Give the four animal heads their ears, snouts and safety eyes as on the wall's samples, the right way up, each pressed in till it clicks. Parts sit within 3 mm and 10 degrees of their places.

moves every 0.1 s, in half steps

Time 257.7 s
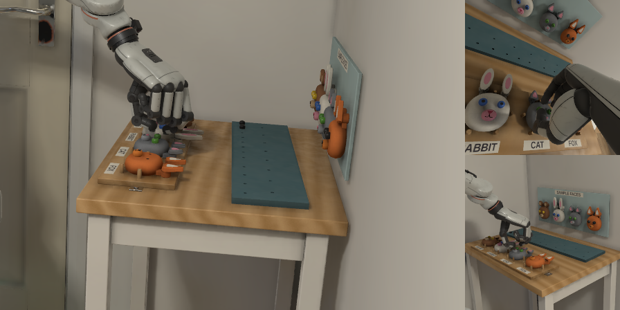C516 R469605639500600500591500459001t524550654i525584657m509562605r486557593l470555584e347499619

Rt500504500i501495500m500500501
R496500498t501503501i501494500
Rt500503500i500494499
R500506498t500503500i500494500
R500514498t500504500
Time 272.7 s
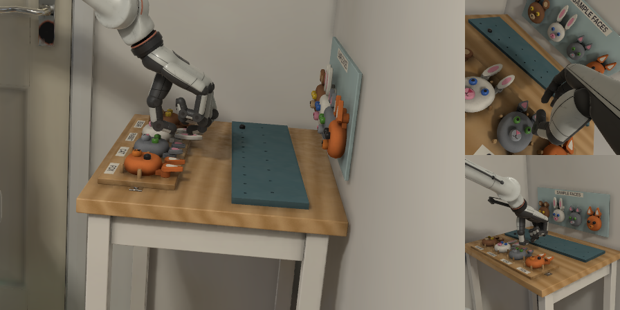C516 R483603635499600502599500516006t525547655i525587657m509562605r486557594l470555585e356498623

R539500597502512498500
R539500595504510498500
R539500595504510498500
R539498593504512498500
R539498593504512498500
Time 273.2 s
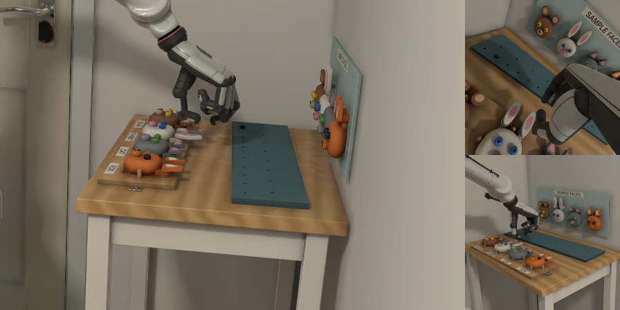C516 R494603661500600503600500505006t525547655i525587657m509562605r486557594l470555585e370499626

R539500593504512500500
R539500593502512500500
R539500591502512498500
R539500591504510498500
R539502591504510498500
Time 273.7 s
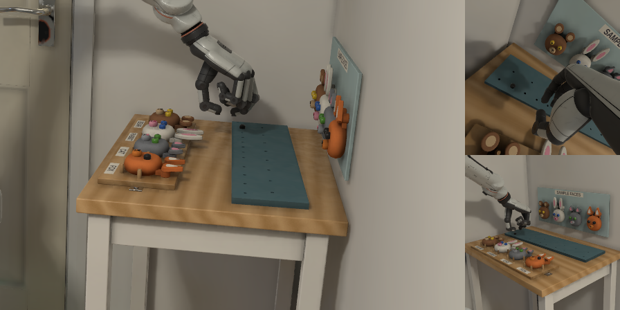C516 R505603687500600505600500494006t525547655i525587657m509562605r486557594l470555585e385504637

R537508587502512498500
R533516581502512498500
R524524561504510498500
R513530534504510498500
R506524512502508498500
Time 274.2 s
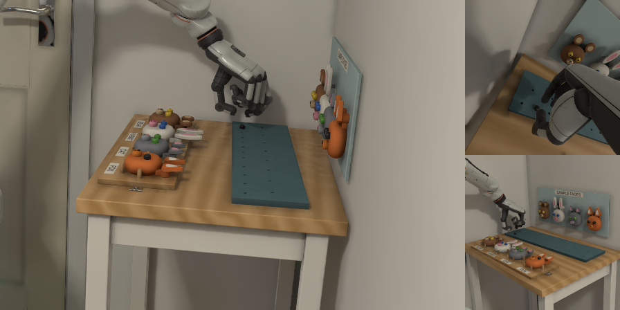C516 R513609706501600506598500483006t525547655i525587657m509562605r486557594l470555585e397512648

hold
hold
R498496498
hold
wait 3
R498498496
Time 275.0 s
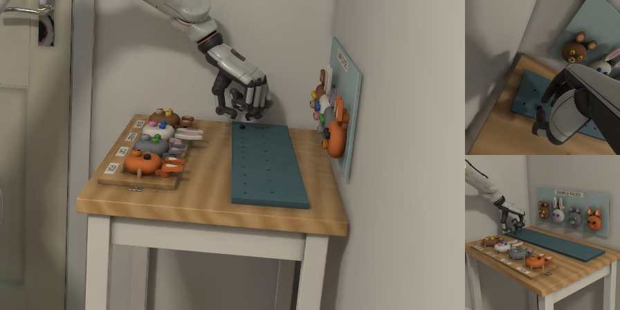C516 R514610707502600506598500481006t525547655i525587657m509562605r486557594l470555585e398512649

hold
hold
hold
R504504498
R510508496500502500500
R510512494
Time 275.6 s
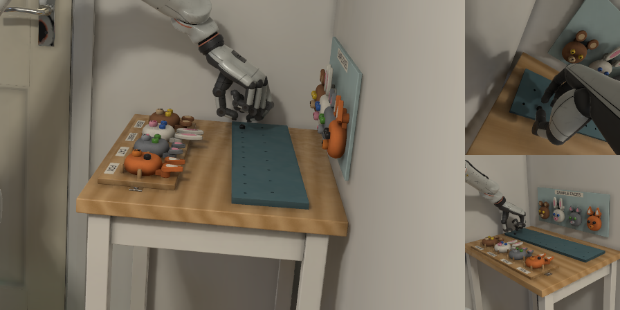C516 R515611706501600506598500481006t525547655i525587657m509562605r486557594l470555585e399513650

R506512496502500500500
R502514498
R500514498
hold
R498500498
